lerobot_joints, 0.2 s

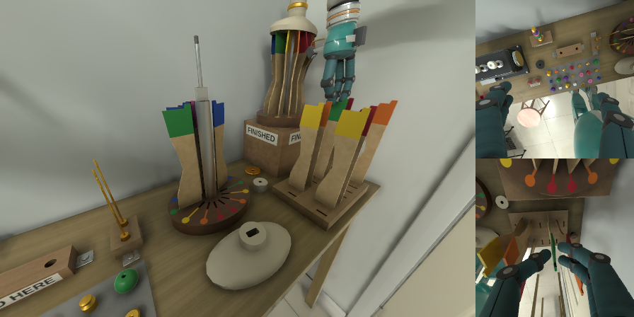R joints 98 73 -84 76 -79 95 -84, 515 -398 1008, -12 -10 -99, 30 -95 6, 9, tips 0 -14 145, 12 12 146, -12 12 146. L joints 93 97 -54 121 -64 102 -39, 340 322 1127, 1 0 -100, 0 -100 0, 126, tips 0 75 145, 12 -74 147, -12 -74 147. Torso joints 473. Base. Head -19 27. Camera 194 -30 1054, 84 -29 -45, -32 -95 0
{"right_j1.pos": 97.9, "right_j2.pos": 72.7, "right_j3.pos": -84.3, "right_j4.pos": 75.8, "right_j5.pos": -79.4, "right_j6.pos": 95.3, "right_j7.pos": -84.2, "right_grip.pos": 7, "right_thumb_x.pos": 0.0, "right_thumb_y.pos": -14.0, "right_thumb_z.pos": 145.1, "right_index_x.pos": 11.5, "right_index_y.pos": 12.4, "right_index_z.pos": 146.1, "right_middle_x.pos": -11.5, "right_middle_y.pos": 12.3, "right_middle_z.pos": 146.2, "left_j1.pos": 93.5, "left_j2.pos": 97.3, "left_j3.pos": -54.0, "left_j4.pos": 121.0, "left_j5.pos": -63.5, "left_j6.pos": 102.1, "left_j7.pos": -39.1, "left_grip.pos": 100, "left_thumb_x.pos": 0.0, "left_thumb_y.pos": 75.1, "left_thumb_z.pos": 145.4, "left_index_x.pos": 11.5, "left_index_y.pos": -74.1, "left_index_z.pos": 146.5, "left_middle_x.pos": -11.5, "left_middle_y.pos": -74.1, "left_middle_z.pos": 146.5, "t1.pos": 473.0, "forward.pos": 0.0, "left.pos": 0.0, "turn_left.pos": 0.0, "pan.pos": -18.9, "tilt.pos": 27.0}

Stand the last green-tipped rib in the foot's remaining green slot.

{"right_j1.pos": 97.9, "right_j2.pos": 72.7, "right_j3.pos": -84.3, "right_j4.pos": 75.8, "right_j5.pos": -79.4, "right_j6.pos": 95.3, "right_j7.pos": -84.2, "right_grip.pos": 2, "right_thumb_x.pos": 0.0, "right_thumb_y.pos": -10.0, "right_thumb_z.pos": 145.1, "right_index_x.pos": 11.5, "right_index_y.pos": 8.3, "right_index_z.pos": 146.1, "right_middle_x.pos": -11.5, "right_middle_y.pos": 8.3, "right_middle_z.pos": 146.2, "left_j1.pos": 93.5, "left_j2.pos": 97.3, "left_j3.pos": -54.0, "left_j4.pos": 121.0, "left_j5.pos": -63.5, "left_j6.pos": 102.1, "left_j7.pos": -39.1, "left_grip.pos": 100, "left_thumb_x.pos": 0.0, "left_thumb_y.pos": 75.1, "left_thumb_z.pos": 145.4, "left_index_x.pos": 11.5, "left_index_y.pos": -74.1, "left_index_z.pos": 146.5, "left_middle_x.pos": -11.5, "left_middle_y.pos": -74.1, "left_middle_z.pos": 146.5, "t1.pos": 473.0, "forward.pos": 0.0, "left.pos": -0.1, "turn_left.pos": 0.0, "pan.pos": -18.8, "tilt.pos": 26.9}
